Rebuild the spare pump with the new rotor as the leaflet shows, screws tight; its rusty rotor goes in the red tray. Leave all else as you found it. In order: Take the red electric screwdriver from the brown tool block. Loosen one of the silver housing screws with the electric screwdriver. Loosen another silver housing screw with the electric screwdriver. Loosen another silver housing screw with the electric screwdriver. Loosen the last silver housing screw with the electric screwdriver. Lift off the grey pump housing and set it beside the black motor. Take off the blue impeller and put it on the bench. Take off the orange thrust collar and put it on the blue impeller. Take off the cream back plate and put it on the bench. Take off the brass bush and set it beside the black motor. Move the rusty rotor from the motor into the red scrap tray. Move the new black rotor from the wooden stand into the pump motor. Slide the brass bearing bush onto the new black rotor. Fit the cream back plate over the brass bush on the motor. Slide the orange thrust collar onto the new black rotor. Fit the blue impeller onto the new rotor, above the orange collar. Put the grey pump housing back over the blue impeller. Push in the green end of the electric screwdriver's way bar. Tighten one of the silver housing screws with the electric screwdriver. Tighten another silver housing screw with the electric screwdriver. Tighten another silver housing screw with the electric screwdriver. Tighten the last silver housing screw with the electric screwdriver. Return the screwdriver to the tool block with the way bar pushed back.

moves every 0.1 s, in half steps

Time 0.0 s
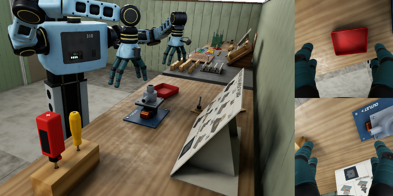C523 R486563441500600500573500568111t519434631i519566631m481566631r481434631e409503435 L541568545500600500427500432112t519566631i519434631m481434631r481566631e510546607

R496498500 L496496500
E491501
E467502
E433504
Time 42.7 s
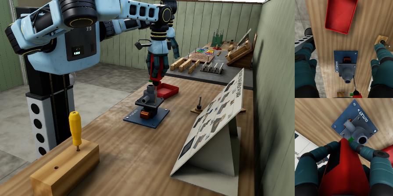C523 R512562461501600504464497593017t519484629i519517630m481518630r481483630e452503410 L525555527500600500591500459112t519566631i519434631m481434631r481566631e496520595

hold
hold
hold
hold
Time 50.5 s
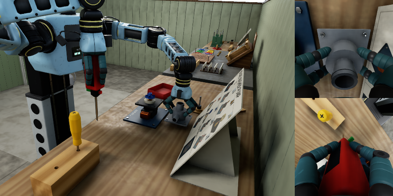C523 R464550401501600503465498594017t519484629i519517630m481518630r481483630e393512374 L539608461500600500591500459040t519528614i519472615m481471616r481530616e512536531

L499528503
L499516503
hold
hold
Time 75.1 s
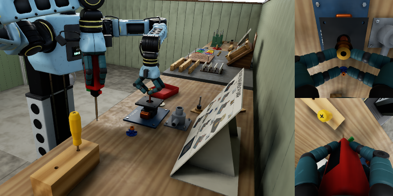C523 R464550401501600503465498594017t519484629i519517630m481518630r481483630e393512374 L505588471500600499591500458018t519516609i519482609m481487607r481513607e515525547

L466476489t500496498i500507496m500502499r500498498
L439508477i500507496m500503499r500497499
L419536467m500502499r500498499e496508443
L403556461
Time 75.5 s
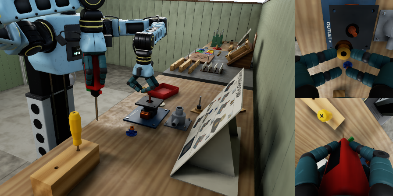C523 R464550401501600503465498594017t519484629i519517630m481518630r481483630e393512374 L496588467500600500591500458017t519516609i519483609m481489606r481511606e514524541

L398562461i500507496
L399562462
L406558464
L420552470
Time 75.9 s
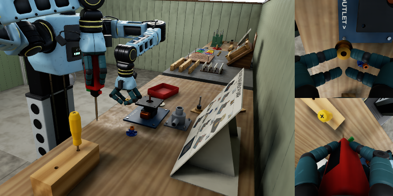C523 R464550401501600503465498594017t519484629i519517630m481518630r481483630e393512374 L479600460500600500591500458017t519516609i519483609m481489605r481511605e511529527

L436544476
L453542484
L467542491
L478544495
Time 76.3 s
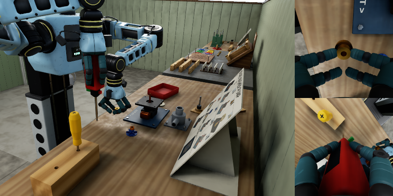C523 R464550401501600503465498594017t519484629i519517630m481518630r481483630e393512374 L470608456500600500591500458017t519516609i519483609m481489605r481511605e508534519

L485546496
L491544500
L495540502
L497524503
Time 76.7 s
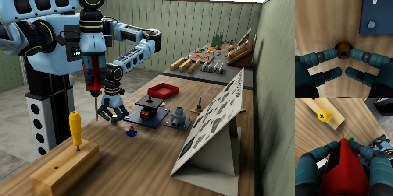C523 R464550401501600503465498594017t519484629i519517630m481518630r481483630e393512374 L468617455500600500591500458017t519516609i519483609m481489605r481511605e507538517

hold
L499500503
hold
L499500503500500500500
Lt500497498i500505497
Lt500499499i500502499
L499498503t500501500i500499500m500499500r500501500
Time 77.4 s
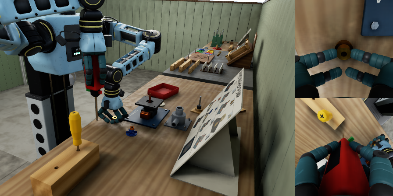C523 R464550401501600503465497594017t519484629i519517630m481518630r481483630e393512374 L468618455500600500591500458017t519517608i519483608m481489605r481511605e506539517

L499496503t500503500i500497500m500497500r500503500
L499492503t500505500i500495500m500494500r500506500
L501474502t500506501i500494501m500492502r500509502
L502452504t500503501i500497501m500492503r500508503
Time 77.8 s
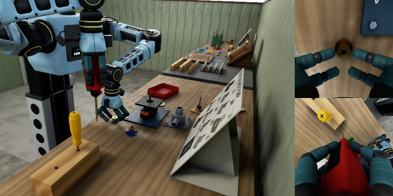C523 R464550401501600503465497594017t519484629i519517630m481518630r481483630e393512374 L468616455500600500591500458028t519522609i519478609m481483606r481517606e507539517

L510434508
L521428512t500495500i500504500m500500502r500500502
L542430520t500498499i500503499m500502500r500498500
L559436528t500497500i500504500m500502501r500498501
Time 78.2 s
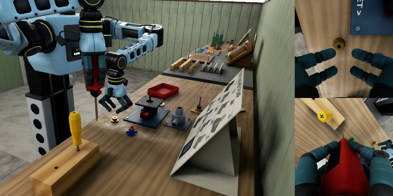C523 R464550401501600503465497594017t519484629i519517630m481518630r481483630e393512374 L473604457500600500591500458024t519520609i519480609m481481608r481519608e509533521

L578442537t500499499i500502499m500502499r500498499
L592446544t500500501i500500501m500500501r500500501
L602446546t500498499i500503499m500503499r500497499
L603446547t500500501i500500501m500500501r500500501
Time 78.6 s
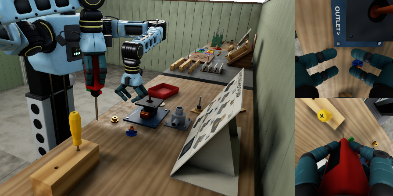C523 R464550401501600503465497594017t519484629i519517630m481518630r481483630e393512374 L489595464500600500591500458020t519518608i519482609m481483608r481517608e513527535

L595448545t500499500i500501500
L584456539
L562474529
L542490520
